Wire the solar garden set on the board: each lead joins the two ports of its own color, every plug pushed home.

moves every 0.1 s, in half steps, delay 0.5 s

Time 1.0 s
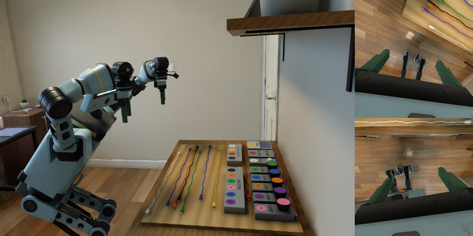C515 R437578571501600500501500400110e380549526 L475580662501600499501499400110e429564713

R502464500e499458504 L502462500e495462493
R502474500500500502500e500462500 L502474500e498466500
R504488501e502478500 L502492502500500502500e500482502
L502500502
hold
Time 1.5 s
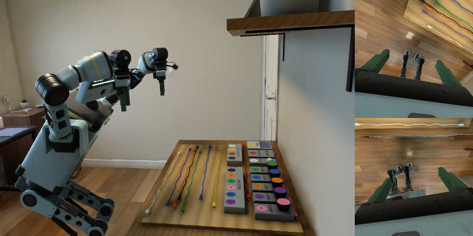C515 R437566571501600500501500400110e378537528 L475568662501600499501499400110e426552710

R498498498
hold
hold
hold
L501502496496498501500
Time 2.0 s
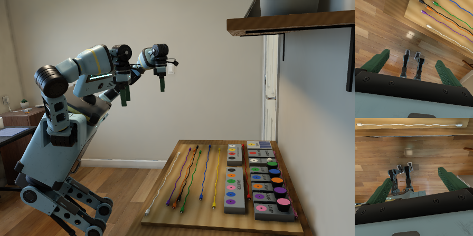C515 R438562571500600500501500400110e378529528 L476564662500600500501500400110e426545710

L502504489492498500500
L501506484488496500500
L502506477484494503500
L500506471480494504500e504504507
L502506467476492505500e502504512
L498504462473488506500e505508515
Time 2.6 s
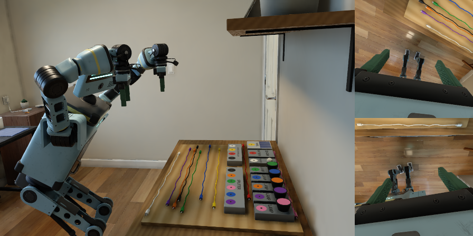C515 R438561571500600500501500400110e378529528 L475564661500600498502498400110e426546710

L497502456469486508500e507514517
L496498452465486511500e507516517
L496492450462482514500e508516519
L496484448457478519500e509518523
L493476446454478526500e509520523
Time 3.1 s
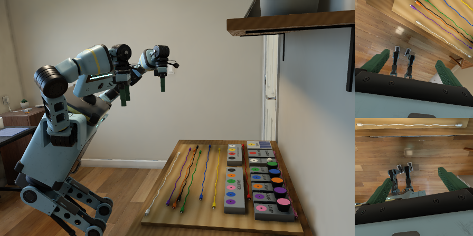C515 R438561571501600500501500400110e378529528 L476565655498598483507483402110e427547712

L493466446453476530500e509522523
L494458450452474534500e507524527
L495448456449472541500e508526529
L499438464448470547500e506528531
L505428473448470555500e506530529
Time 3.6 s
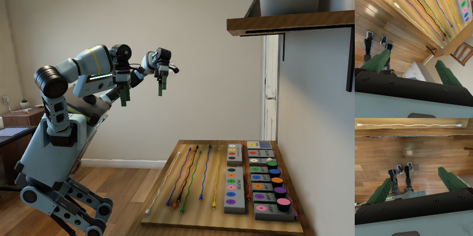C515 R438561571501600500501500400110e378529528 L474563640491584446529450418110e429552718

L513422485445472562500e504530532
L522420498446472568500e503532534
L531418510447474572500e502532532
L539420523446476578500e502534532
L543420532447480582500e498526531
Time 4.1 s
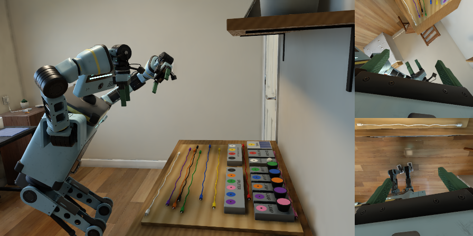C515 R438561571500600500501500400110e378529528 L473551629485550415564439453110e431558724

L544426536450484586500
L542432536452488587500
L536438536454494587500
L529444531454498587500
L524454528454500587500
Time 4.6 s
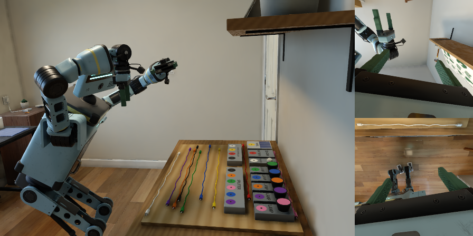C515 R438561571501600500501500400110e378529528 L480529630496495400599484497110e432566732

L520466527456502586500
L520478529456504586500
L518492527456504584500
L515506525455502582500e492498512
L513520524455502582500e489496515
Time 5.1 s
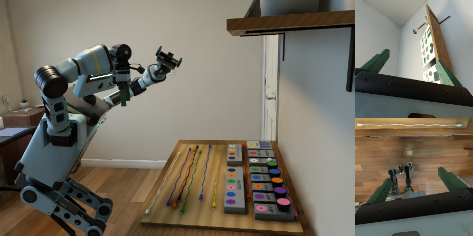C515 R438561571501600500501500400110e378529528 L491510640529458414574567492110e429568739

L509532523457500580500e488492513
L509550523461496579500e486490513
L511570526463492579500e487494515
L512590528466488576500e491500514
L512604530474482573500e493504514
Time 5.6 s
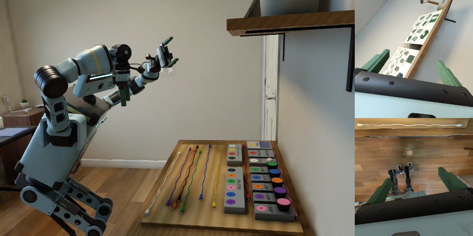C515 R438561571501600500501500400110e378529528 L495508646558460429512590459110e426567743

L509618537478478572500e493506514
L504630540482476571500e493508514
L496632544487474568500e493508514
L487630546492472563500e496510511
L478624545493470558500e496510511
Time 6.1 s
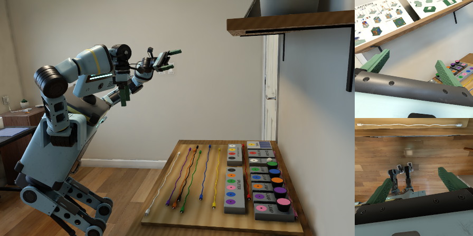C515 R438561571501600500501500400110e378529528 L498526654583492445456551426110e423566747

L471616547496470554500e494508511
L464604546500472549500e494508511
L460590543501474545500e496508509
L457580541502474540500e495504507
L459570539503476536500e495504507
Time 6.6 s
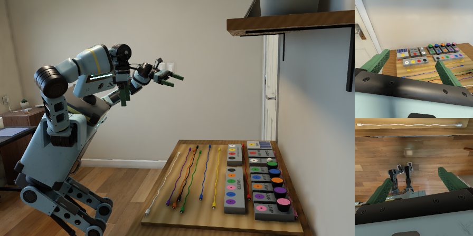C515 R438561571501600500501500400110e378529528 L497561666584540464457510410110e421569751

L460560536504478532500e497506507
L462552532506480527500
L465542527507484523500
L470532524506486519500
L475524519503488516500
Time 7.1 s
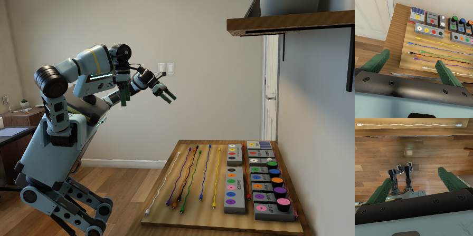C515 R438561571500600500501500400110e378529528 L486587678567572484481496402110e420571754

L480518514502492512500
L487512509504496507500
L495506505
hold
hold
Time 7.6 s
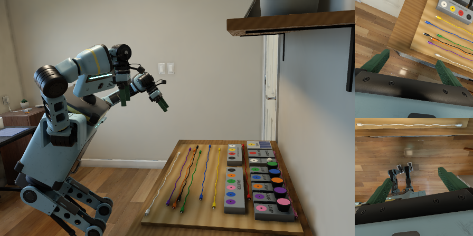C515 R438561571501600500501500400110e378529528 L478598685552585497497498400110e419572755

hold
hold
R499500494
R497500486502504498500
R498500478504506497500
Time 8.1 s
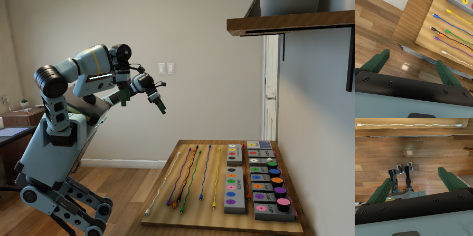C515 R438561571501600500501500400110e378529528 L475601688547588501501500400110e419573756

R496500470505506497500e478510482
R495502464507508495500e469512480
R492502459509508494500e466518472
R489506453511508494500e465524466
R488510449511510494500e462528463
R487514445513510495500e462534461
R487518445515510495500e461540459
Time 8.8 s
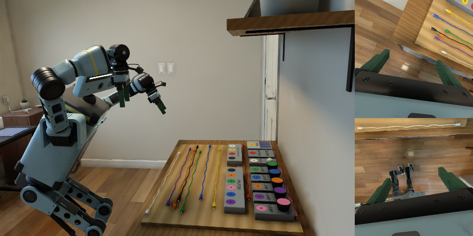C515 R437561566503600504497504400110e373532524 L475601688547588501501500400110e419573756

R487524445517508493500e461548457
R488530449519508494500e463554456
R489538455521506494500e469562457
R493544463521502494500e473568456
R494548471522500496500e482572459 L500500500
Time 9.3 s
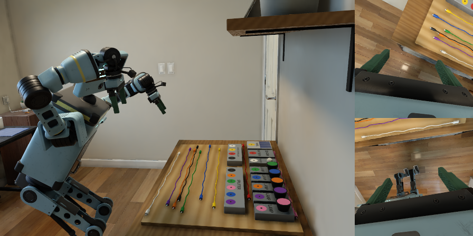C515 R434563554509599513490514402110e365538516 L475601688547588500501500400110e419573756

R498554482524498495500e488576462
R505556493524494495500e497580464
R509556506524490495500e510584467
R516556521523486493500e521582473
R529556531520482490500e532584477
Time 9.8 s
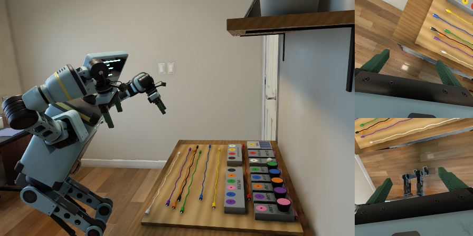C515 R431574540516593533486535408110e355558501 L475601688547588500501500400110e419573756

R541552541518480486500e547582482
R555546550515478481500e565580487
R565538560512476477500e577574497
R568530572509476474500e585562505
R566524583505474473500e586548513
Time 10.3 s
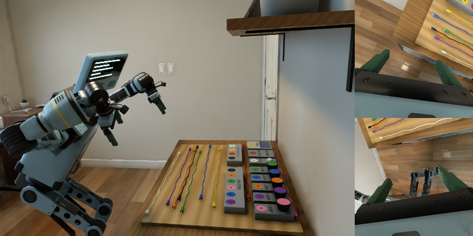C515 R433588540517583553494554416110e357576494 L475601688547588501501500400110e419573756

R561516592503472473500e590534521
R557508601498472472500e593522528
R548504605496472472500e588510533
R538500609494470471500e585500538
R530496608494472471500e580490541
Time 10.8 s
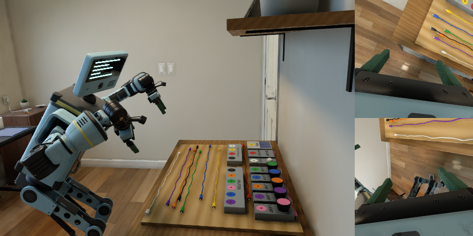C515 R450600557519571568526563427110e381599493 L475601688547588501501500400110e419573756

R521494606492472471500e577482546
R514492601490474471500e568476545
R509494596491476473500e563470549
R504496589489476474500e554468546
R500496582489476476500e548468545
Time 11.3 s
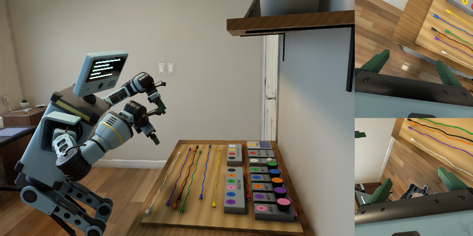C515 R463602586518569570561549437110e405601503 L475601688547588501501500400110e419573756

R496496572489480478500e539466541
R494498562490482480500e532472536
R493498555490484482500e527472535
R495500544493486483500e520474529
R495500536493490487500e517476523
